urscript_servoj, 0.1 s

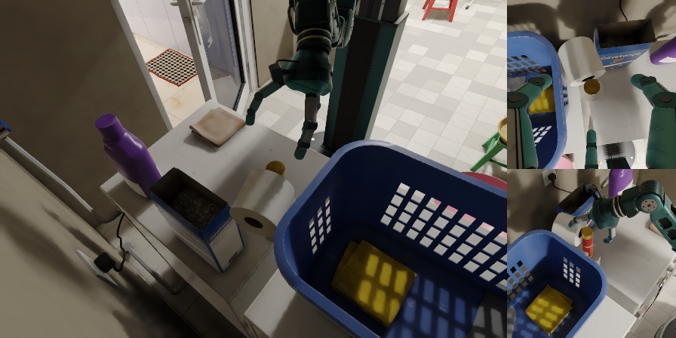R joints -16 58 76 15 -77 139, 728 184 357, 48 -6 -88, -55 -80 -24, 132, tips 0 -75 152, 65 37 152, -64 37 153. Torso joints 751. Camera 1070 430 782, -43 -44 -79, -63 77 -9
servoj([-0.2777, 1.0133, 1.3326, 0.2607, -1.3472, 2.4178])
rq_move(27)
set_thumb([0.000, -0.075, 0.152])
set_index([0.065, 0.037, 0.152])
set_middle([-0.064, 0.037, 0.153])
set_torso([0.751])

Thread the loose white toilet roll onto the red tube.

servoj([-0.2797, 1.0466, 1.3276, 0.2573, -1.3765, 2.4275])
set_index([0.065, 0.038, 0.153])
